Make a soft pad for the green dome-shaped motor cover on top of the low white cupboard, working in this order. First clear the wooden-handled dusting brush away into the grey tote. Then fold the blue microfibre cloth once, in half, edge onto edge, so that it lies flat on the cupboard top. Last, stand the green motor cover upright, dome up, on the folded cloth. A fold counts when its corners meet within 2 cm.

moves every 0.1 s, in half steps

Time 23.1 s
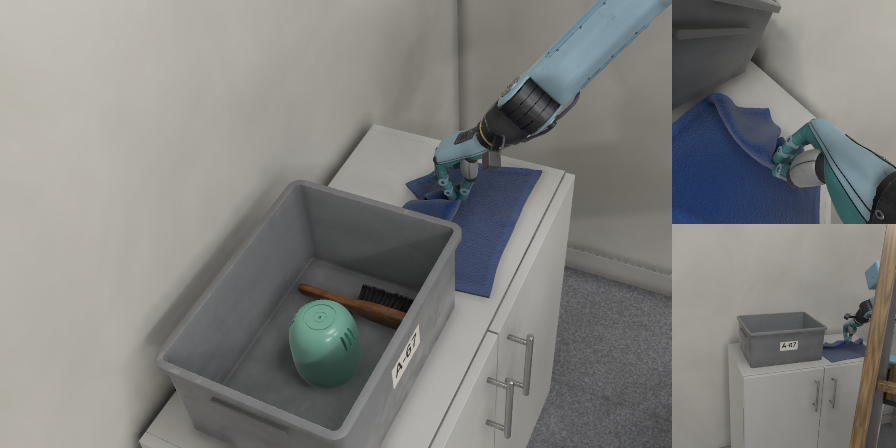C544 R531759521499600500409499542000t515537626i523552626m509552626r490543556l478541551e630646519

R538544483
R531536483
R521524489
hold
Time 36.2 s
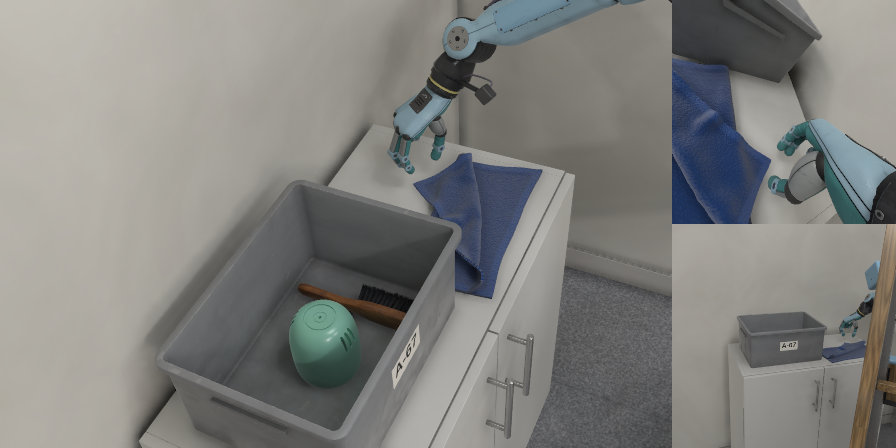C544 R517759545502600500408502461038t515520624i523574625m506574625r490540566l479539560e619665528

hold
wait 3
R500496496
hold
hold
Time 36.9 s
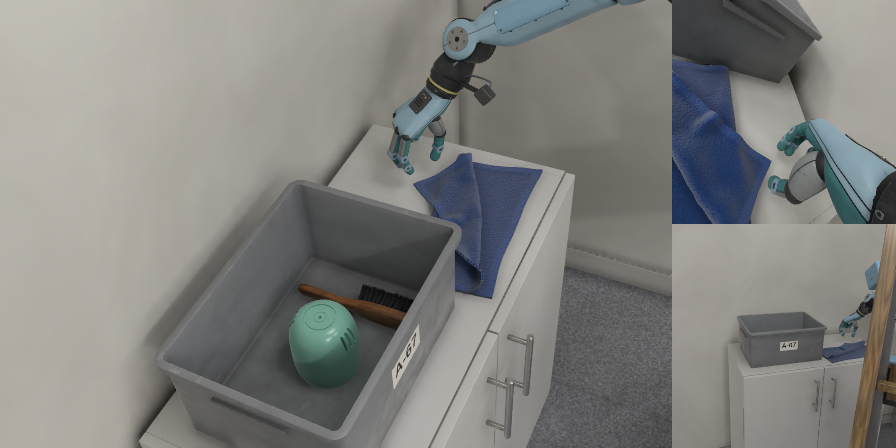C544 R517759545502600500408502461038t515520624i523574625m506574625r490540566l479539560e619665527

hold
hold
R503512495t500502500i500497500m500497500
R505528491t500504500i500496500m500496500e496508502
R509544489i500496500m500496500e494514506
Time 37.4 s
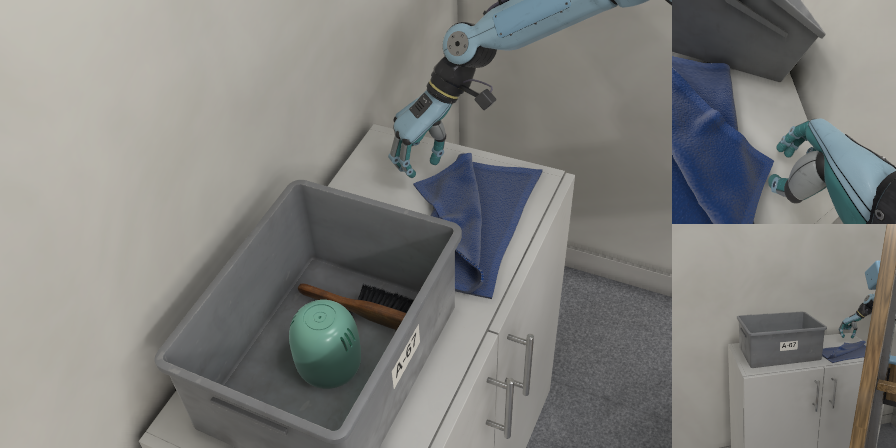C544 R517762544502600500408502461033t515523624i523571625m506571625r490540566l479539560e619666528

R510550487t500501500i500499500m500499500e495518509
R508548491t500507499i500497499m500497499r500500498l500500499e497520510
R506540494t500501500i500499500m500499500r499500500l500500501e497520510
R502524497t500503500i500498500m500498500r500501500l500500499e496514507
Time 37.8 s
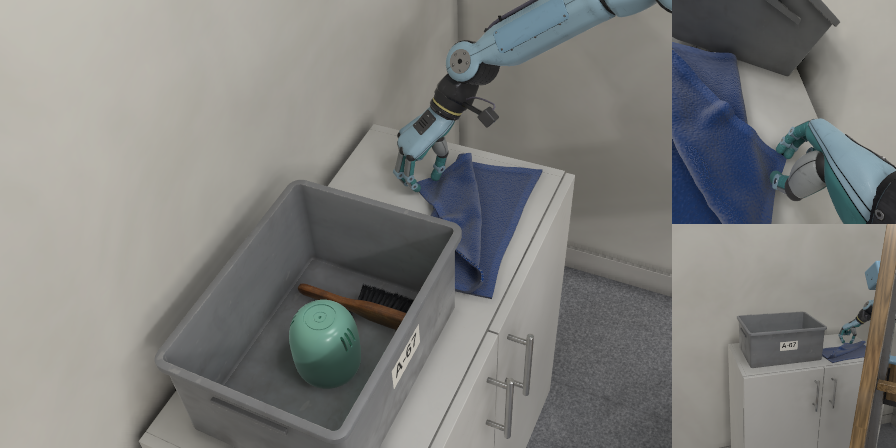C544 R518770543502600500408502461026t515527624i523568625m506568625r490540566l479539560e618669529

Rt501509498i500495499m500495499r500501498l500500498e498508503
Rt500499501i500501501m500501501r500500501l501500500
Rt500502500i500499500m500499500r500499500l501500500
Rt500502500i500499500m500499500r500500497l500501498
Rt500501500i500499500m500499500r500500497l500500497
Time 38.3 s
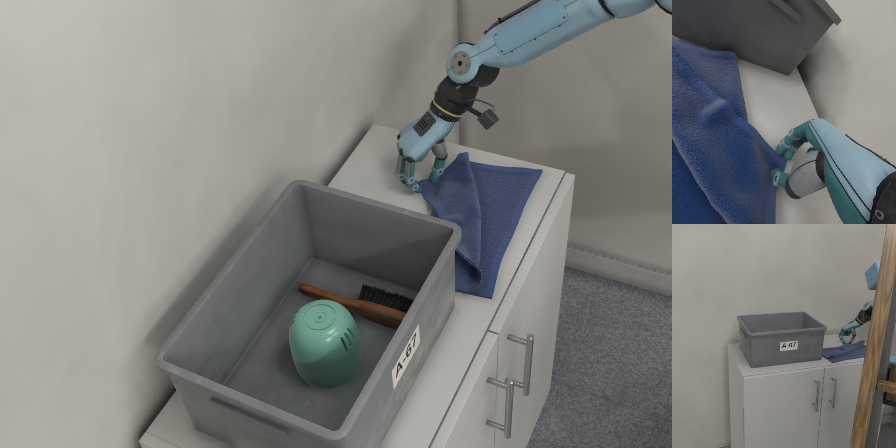C544 R518770543501600500408501461020t516531623i523565625m506565624r490540564l479539558e618669529

Rt500505499i500497500m500497500r500500497
R502504497t501512497i499494499m500494499r500500497l500501498
R501506498t501517495i499491498m500492498l500501498
Rt501514496i499492498m500493498r500500497l501501498
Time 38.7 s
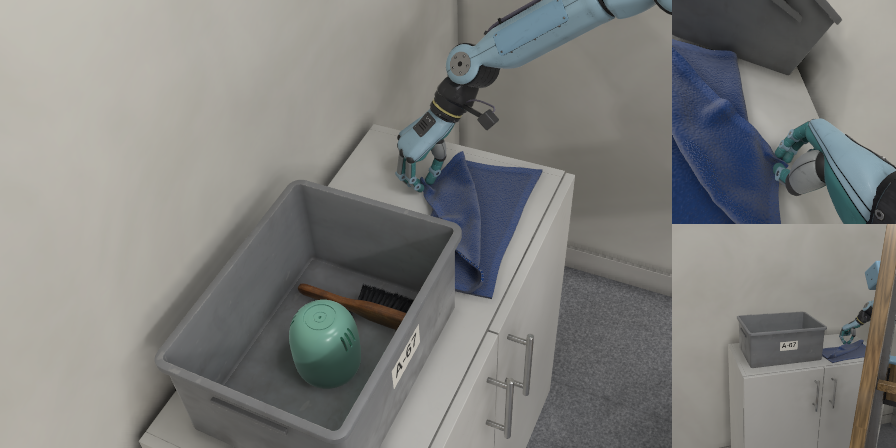C544 R518771543501600500408502461003t516541621i523559624m506559623r490540560l479540555e618670529

R503502499t501509497m500495499r500501497l500501498
Rt501509497i500494499m500495499l500501498
Rt501510496m500494498r500501498l500501498
Ri499493498m499493498r500501498
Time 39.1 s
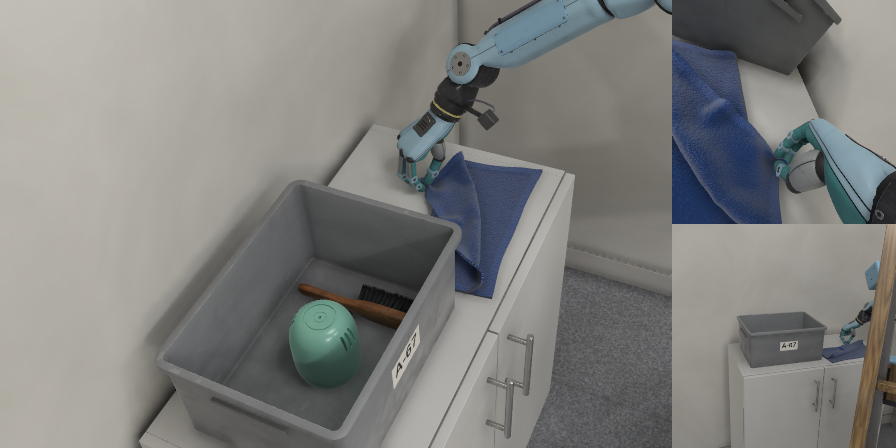C544 R518771543501600500408501461001t517542621i523558624m506558623r490541557l478542552e618670529

Rt501511496i499492498
Rr499501499
Rt501512495m500493497r499502499
Rt501513495i499492497
hold
hold
Rt500513495i498491497
hold
Rm500493497
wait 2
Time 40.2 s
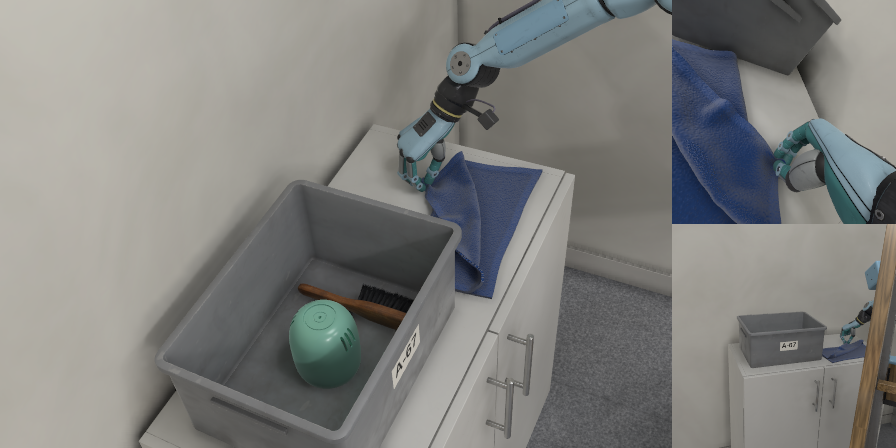C544 R518771543501600500408501461000t517542622i523557625m506556624r490543556l478542551e618669529

R503494495501504503500
R505480491500508507500t500514495
R510460487501514514500
R516440484500520519500
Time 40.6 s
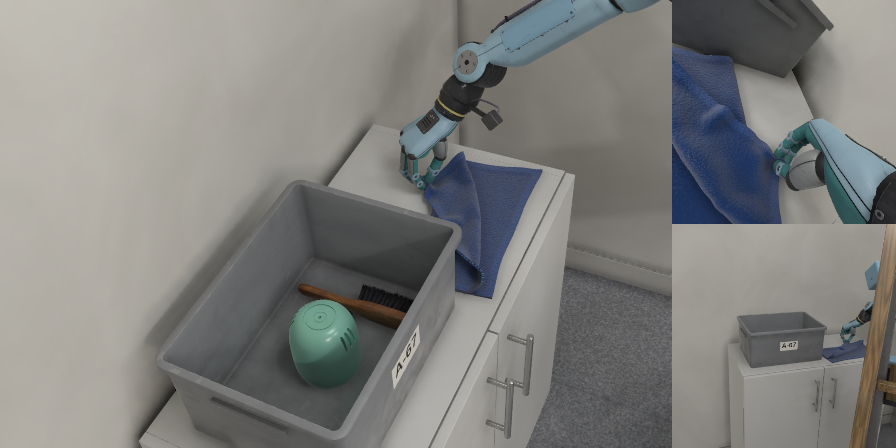C544 R518767542496600501406497466000t517543622i523558625m506556624r490543556l478542551e621667530

R535426481500526523500t500514494i498490497m499492497
R553426478500530528500
R569434478499532530500i498489496
R581448481500534531500t501515494m500491496
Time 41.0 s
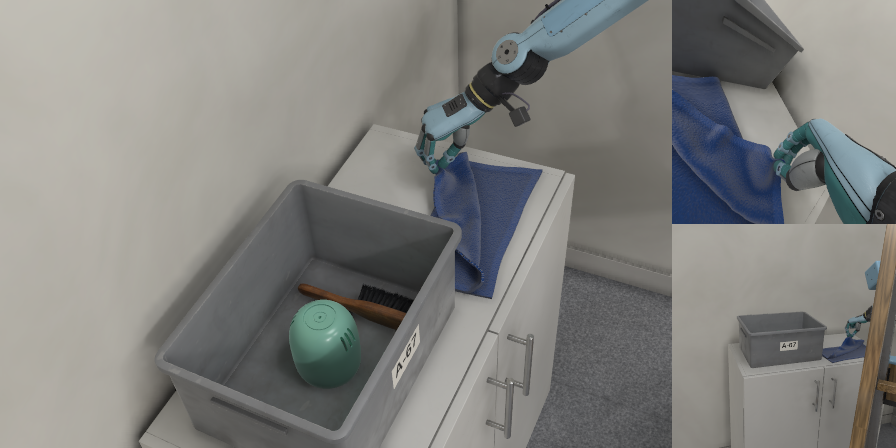C544 R526756539481598502403482483000t516543622i523557625m506555624r490543556l478542551e636656534

R591466484500534528500
R598482488501534529500
R601498495500534531500e646574594
R602508500500534531500e643598592
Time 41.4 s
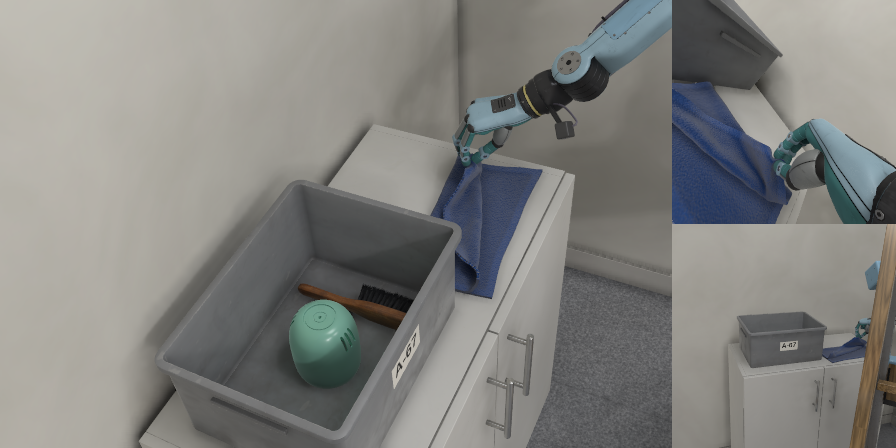C544 R541754537466594508406466502000t516543622i523557625m507556625r490543556l478542551e660660546

R598518507500534531500i498489496e635614585
R596526511500532531500e620628572
R592536518500532531500e609640560
R586542519499532530500e603646550
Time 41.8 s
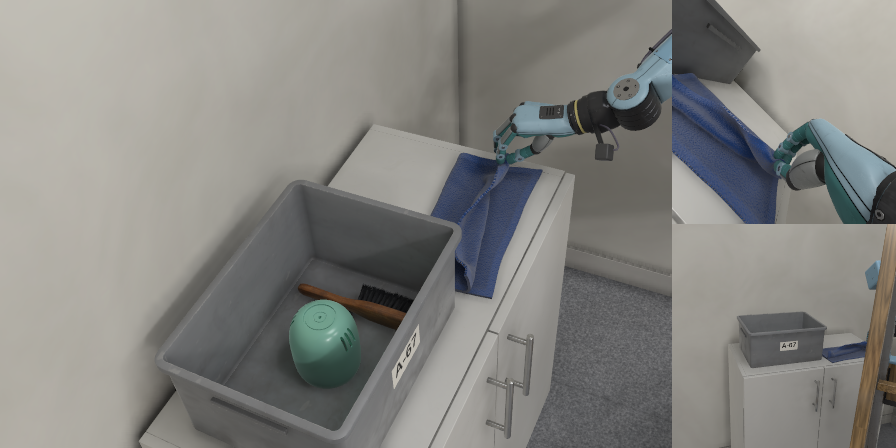C544 R557758540453587517415450519000t516543622i523557625m507556625r490543556l478542551e682680559

R574544521498530527500
R562540521500526523500
R545532518501520517500
R529524515502514513500
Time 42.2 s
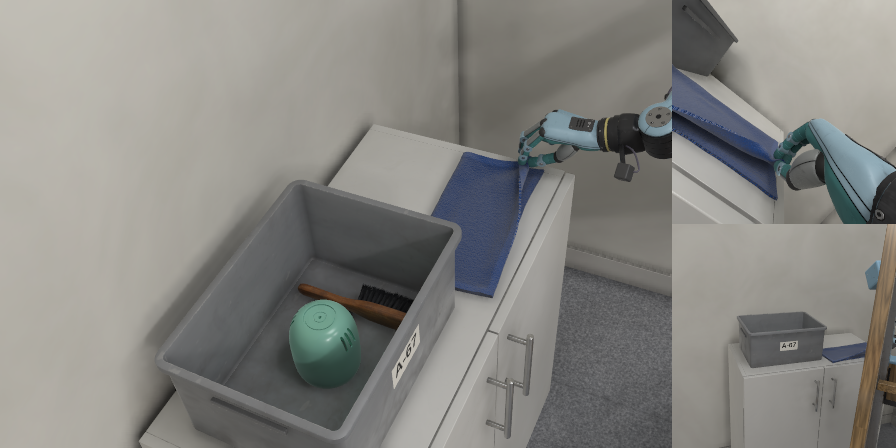C544 R567764544445580524426440530000t516543622i523557625m507556625r490543556l478542551e695700564

R515514509500508507500
hold
hold
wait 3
R498500499
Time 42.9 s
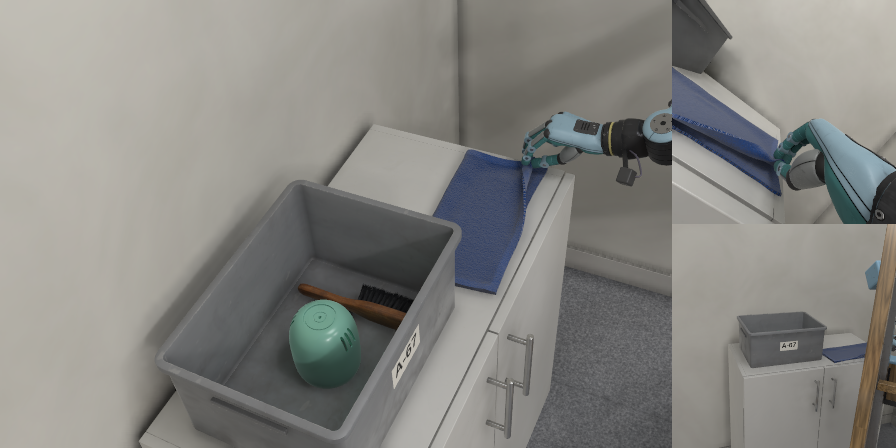C544 R568765545444579525428438532000t516543622i523557625m507556625r490543556l478542551e697705564

hold
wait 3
R501496498t501506497i499496498m499498498r500499502l500499501
R501494498t500489501i500509500m499510500r500498505l501497503
Rt499477502i500516500m500518501r501496507l501498507
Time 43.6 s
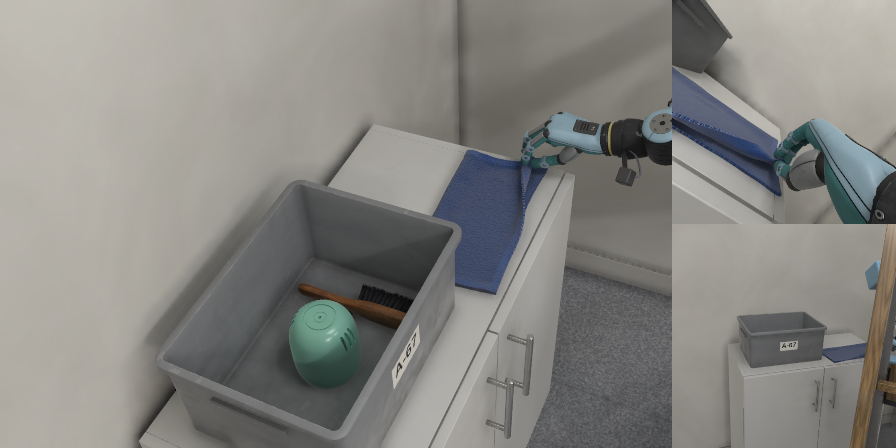C544 R568765545444579525428438532002t516541622i523559625m506558624r490542558l478540553e697705564

R501494498t499475502i501517500m500518501r500498507
R501492498t499485501m500510500l500500504
R509486493i500504500r500500502
R518480490499500497500t500499500r500500502l500500501
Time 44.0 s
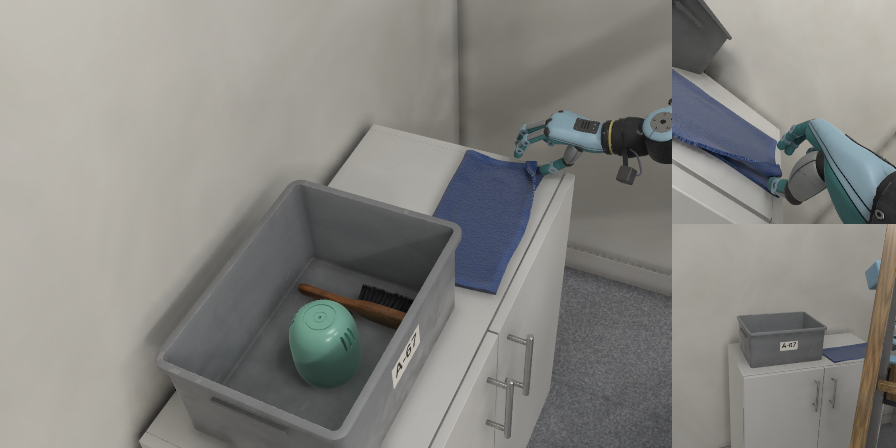C544 R568764545444579525428438532042t515518624i524576625m506575625r490540565l478539559e697704564

R526466488496498491500
R527452486492498481500e513390478
R521434480490494471500e492336455
R507424472488494462500e470290433
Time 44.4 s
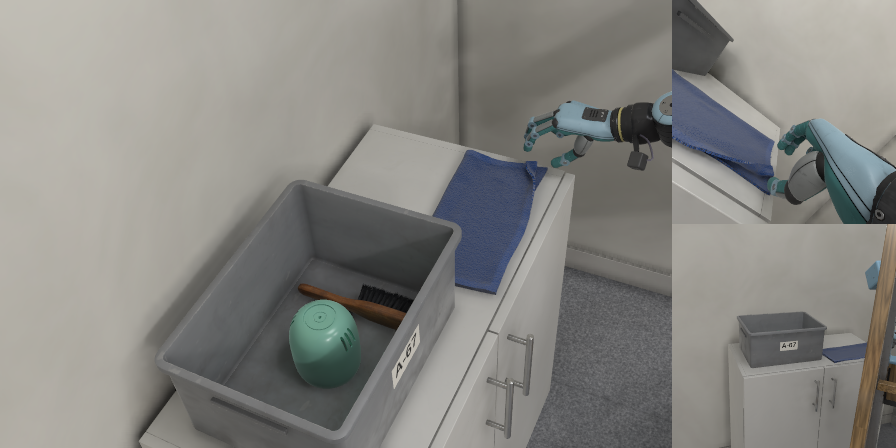C544 R573758543450584521423446533042t515518624i523576625m506575625r490540566l478539559e699689561

R487418464486492457500e435270405
R465418458484492456500e408272380
R452420455483492458500e400294363
R449424456483494458500e396320350
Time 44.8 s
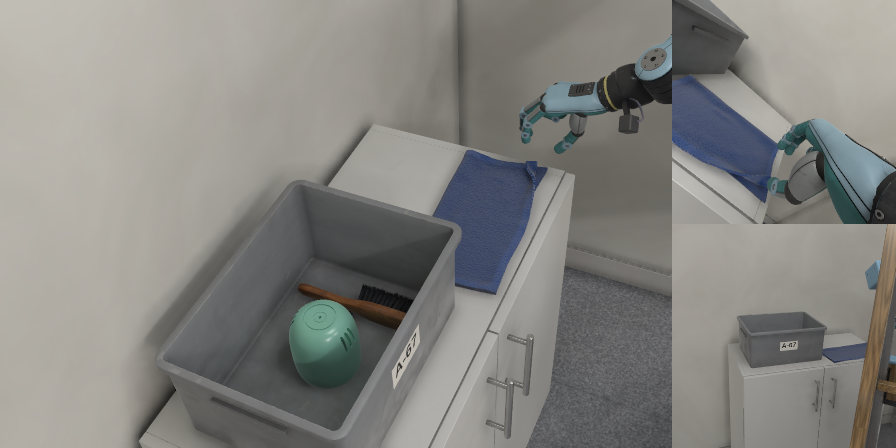C544 R569746536472595512410470533042t515518624i523576625m506575625r490540566l478539559e686652544

R455432459487496464500e406356353
R462444466489496472500e419390366
R471456474491496480500e431414377
R475460480493498484500e445440404
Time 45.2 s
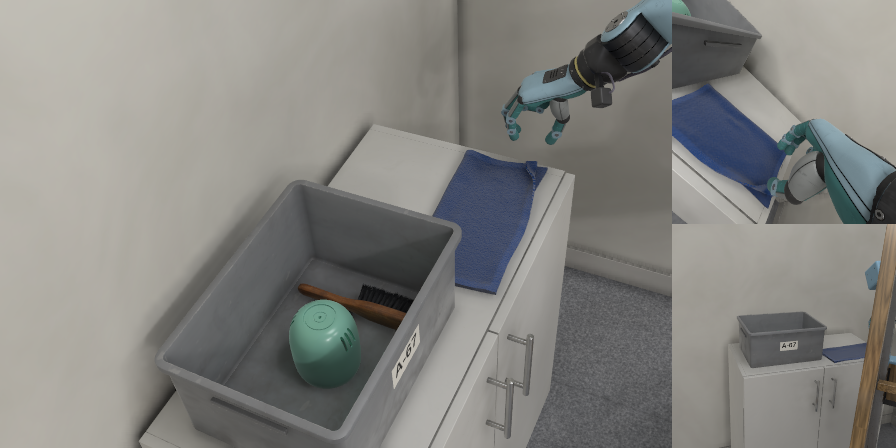C544 R564737530490599504406489531042t515518624i523576625m506575625r490540566l478539559e672631521

R475462483495498485500e466468445
R478468482495498485500
R484476484494498487500
R492484486
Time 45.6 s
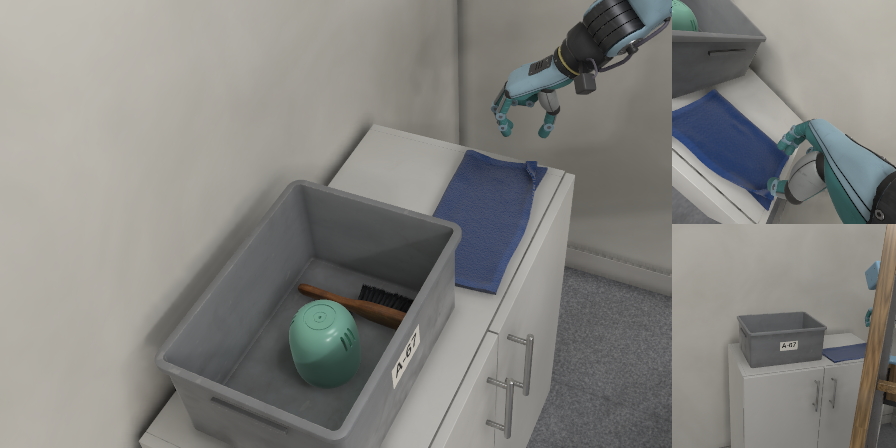C544 R560732528498600501405498530042t515518624i523576625m506575625r490540566l478539559e668628516

hold
hold
R501498498
hold
hold
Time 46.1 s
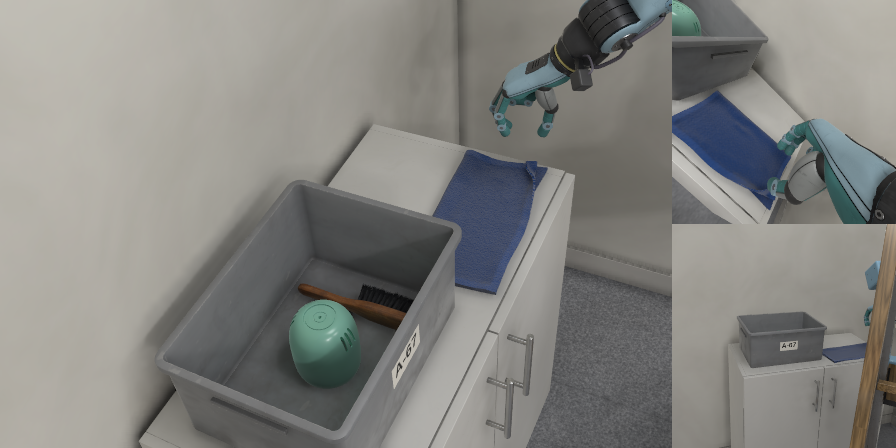C544 R559731527500600500405500530042t515518624i523576625m506575625r490540566l478539559e668629518

hold
hold
R503500499
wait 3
R503510507499500497500
R505526515499500495500
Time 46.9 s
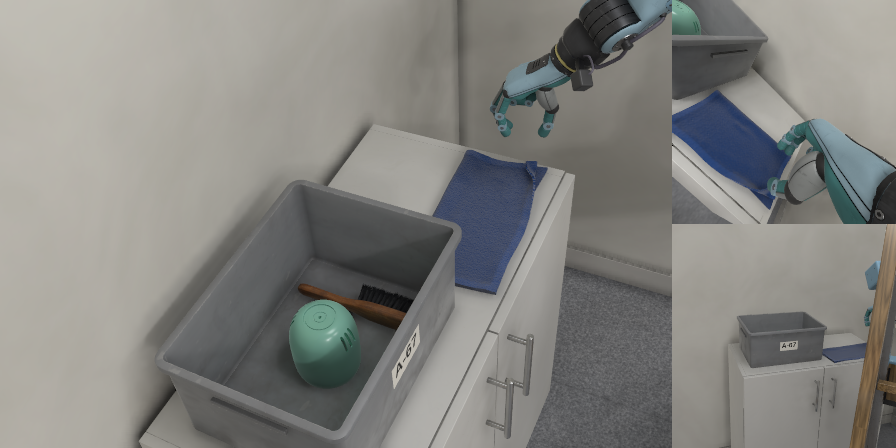C544 R560731527500600500405500530042t515518624i523576625m506575625r490540566l478539559e668629518

R509550531496502491500
R513570545496502488500
R516590559495504485500
R518600564494504483500e471566569
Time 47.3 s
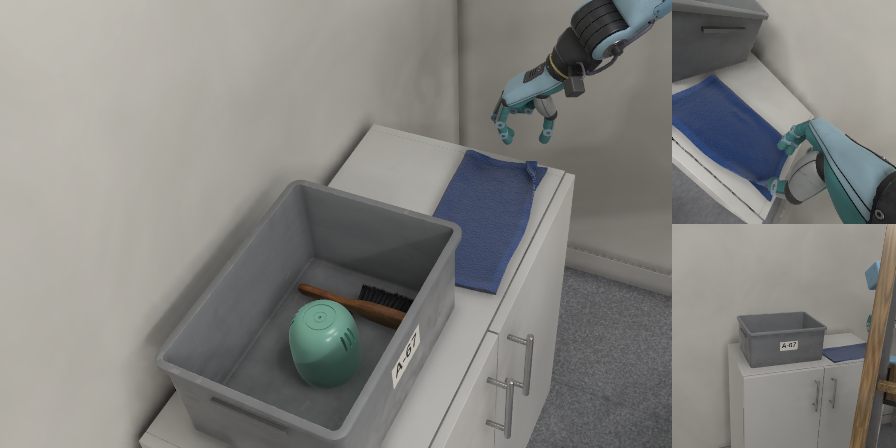C544 R562742534506600497405507531042t515518624i523576625m506575625r490540566l478539559e666636527

R517600561494504483500
R516592551496502484500
R513582536
R512570519
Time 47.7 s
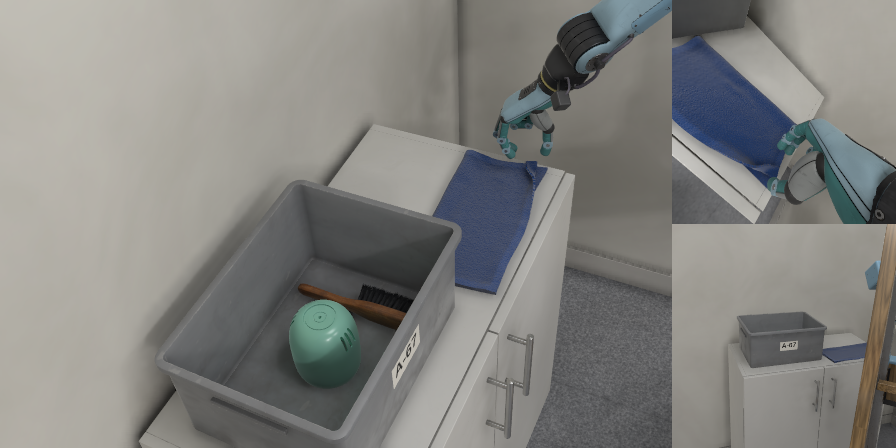C544 R565758543516599494407517532042t515518624i523576625m506575625r490540566l478539559e661647537

R511556504501500498500
R514542497
R517524494
R521510492
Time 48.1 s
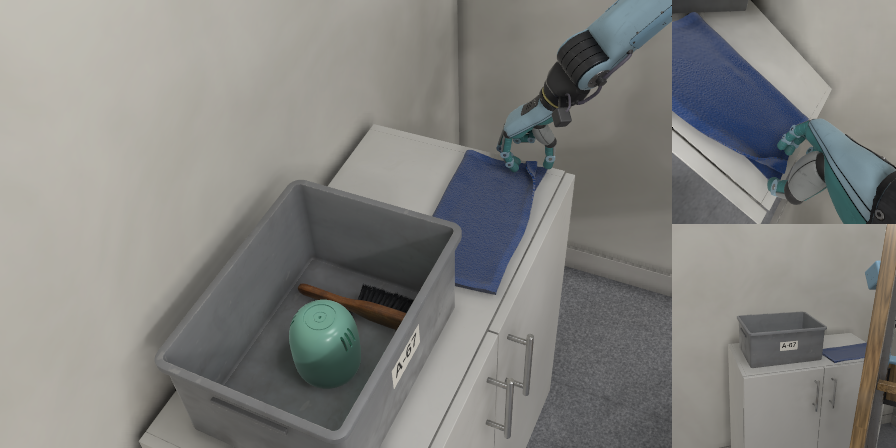C544 R567766544516598494407517532042t515518624i523576625m506575625r490540566l478539559e659650538

R524498491
R525490489
R525486489
R523486488
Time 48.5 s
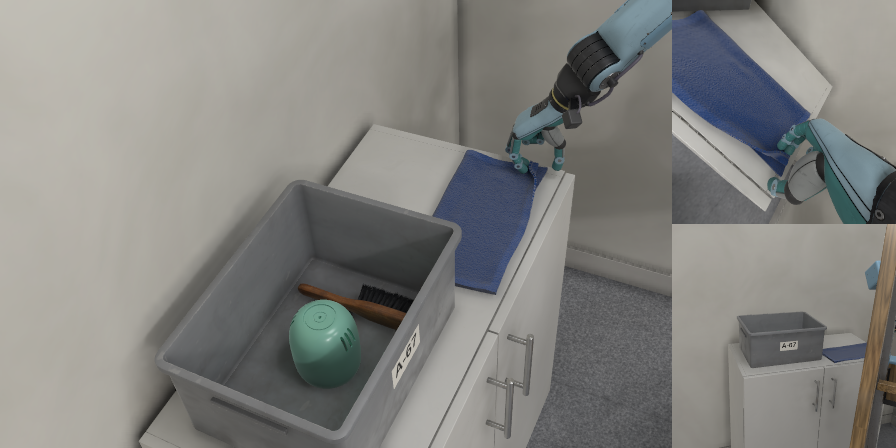C544 R571766542516598494407517532042t515518624i523576625m506575625r490540566l478539559e661647537

R524488491
R524492491
R521502492
R519510492
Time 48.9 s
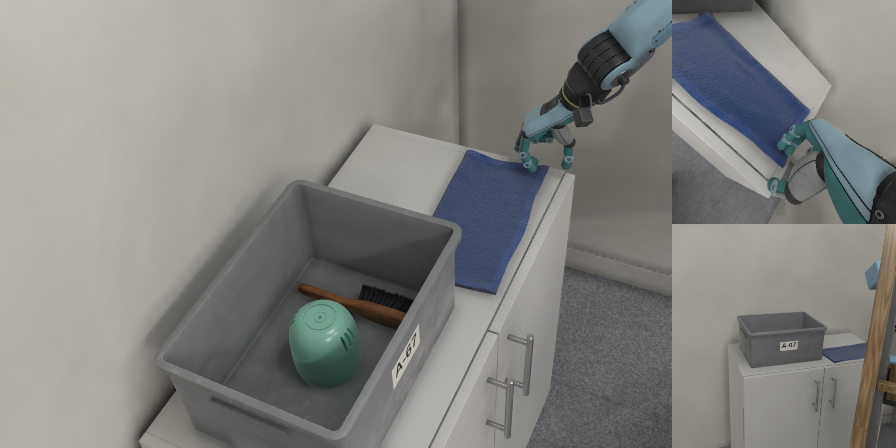C544 R575765541516599494407517532042t515518624i523576625m506575625r490540566l478539559e663644535

R513518494
R508520495e486500496
hold
hold
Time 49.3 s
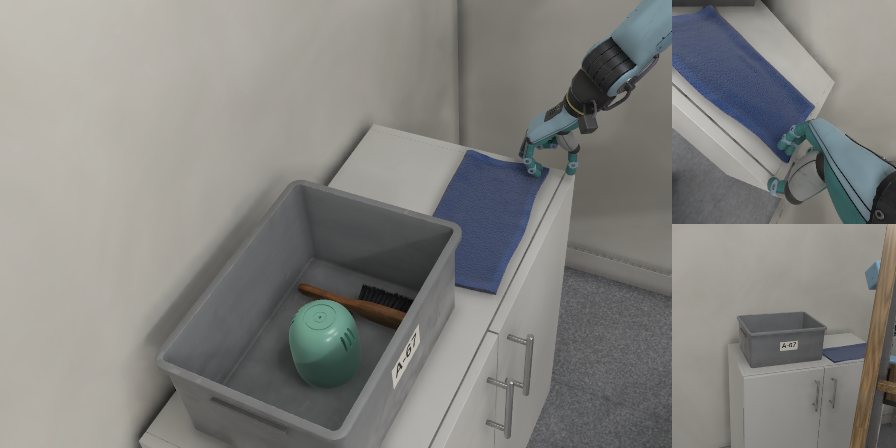C544 R576768540516598494407517532042t515518624i523576625m506575625r490540566l478539559e662644534

hold
hold
R501486498
R501470498
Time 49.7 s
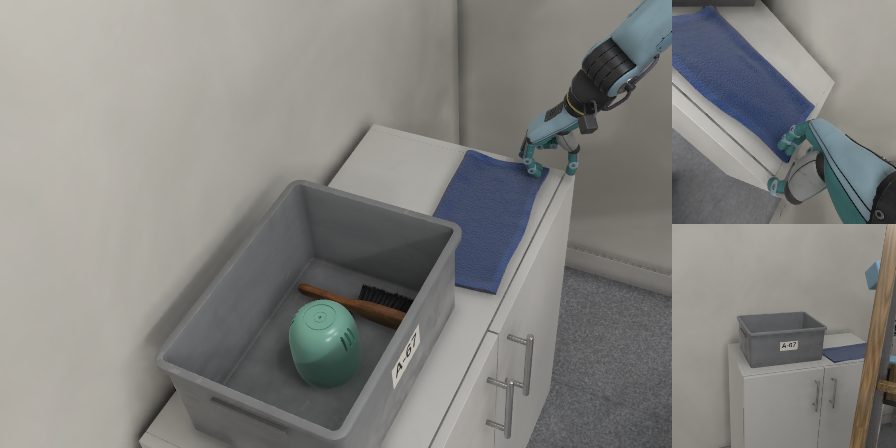C544 R576767540516599494407517532042t515518624i523576625m506575625r490540566l478539559e662644534

R495444492502500501500i501499500m500500501
R486422485502500504500
R474406470502498508500
R462398459503498514500m500500499
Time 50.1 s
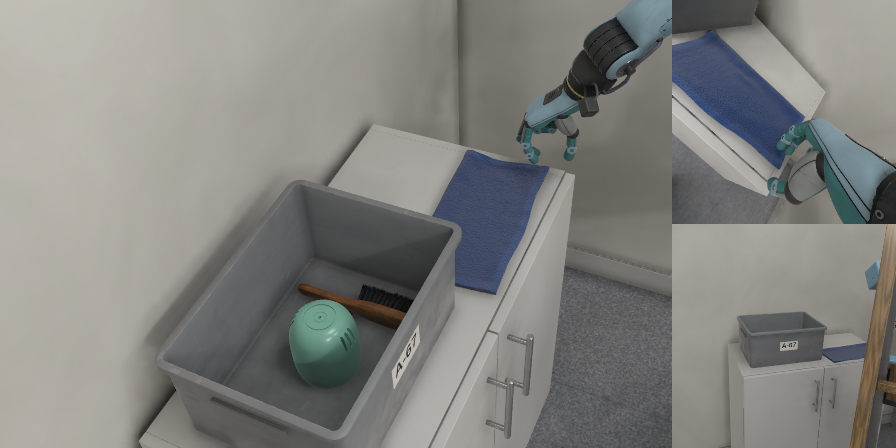C544 R573755538513599495406514532042t515518624i524575625m506575626r490540566l478539559e666639530

R454396449504496516500i499500500
R450398447504496516500
R454406449505496515500
R458416457504498512500e505464452
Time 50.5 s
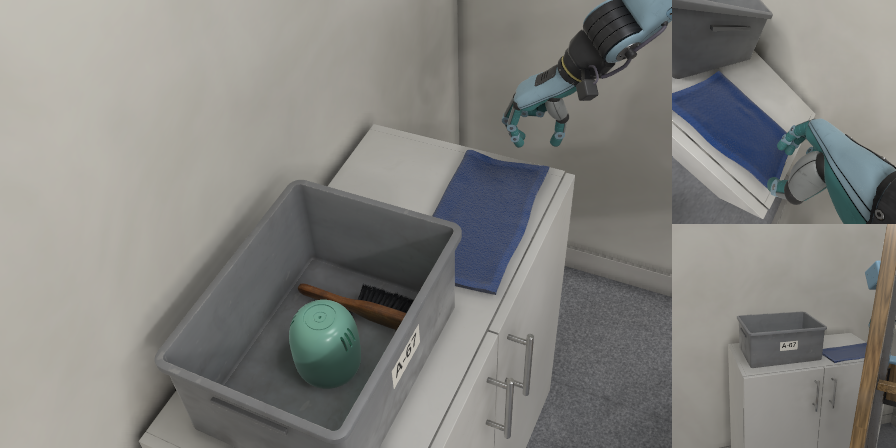C544 R565738530505600499405505531042t515518624i523575625m506575625r490540566l478539559e668632522

R468434464503498511500e503472460
R476452474502498508500e502482473
R488472486
hold
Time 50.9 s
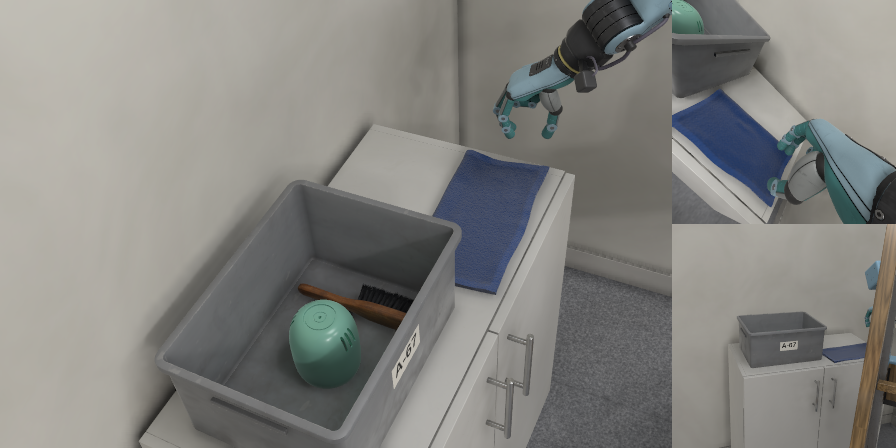C544 R561731526500600500405500530042t515518624i523575625m506575625r490540566l478539559e669628517

hold
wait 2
Rt500498500i500503500
Rt500486501i500518498m500510500r500501504l501499501
R499498497t500467497i499532495m500527498r499508526l501498514
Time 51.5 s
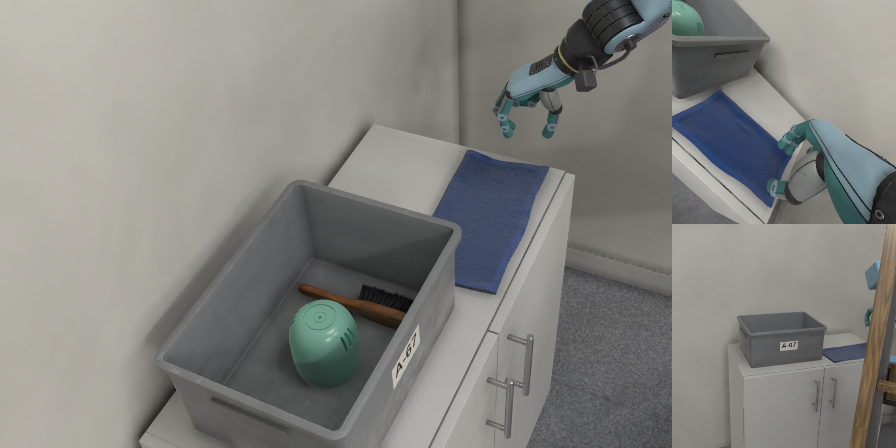C544 R561731526500600500405500530051t515514625i523581625m506578625r490540567l479539560e669628517

Rt500455487i498545485m498544489r495545547l497520540
Rt499463483i498533486m498540485r493578535l492562538
Rt499479486i499520488m498524488r497573510l489583507
Rt501492492i499508494m499512492r502545491l491562483
